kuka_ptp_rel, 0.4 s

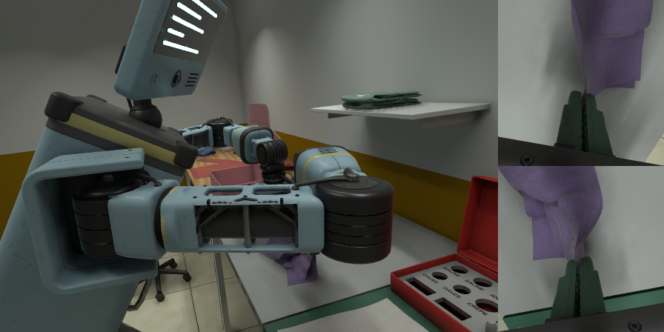R joints 118 30 -91 108 89 -88 -11, 467 -99 76, -2 1 -100, 100 -2 -2, 2. L joints 125 32 -99 111 91 -82 -6, 456 106 75, 0 0 -100, -100 -7 0, 2. Torso joints 355. Base. Camera 149 -725 466, 26 94 -24, 95 -29 -10

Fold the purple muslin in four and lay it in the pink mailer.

R: PTP_REL {A1 4.10, A2 2.52, A3 2.56, A4 10.92, A5 4.59, A6 -2.49, A7 8.52}
R: GRIP(0.0)
L: PTP_REL {A1 4.47, A2 2.00, A3 2.53, A4 8.02, A5 4.74, A6 -2.84, A7 1.60}
L: GRIP(5.1)
SET_torso({t1 -1.0})
